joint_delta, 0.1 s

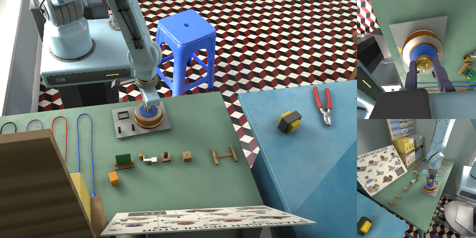R joints -25 35 16 131 -37 20 -35, 361 235 81, 0 0 -100, 99 16 0, 29. Torso joints 530. Base. Camera 1067 154 875, -61 16 -78, 20 98 5

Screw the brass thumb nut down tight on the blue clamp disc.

R443497442489613492693472 B500500500
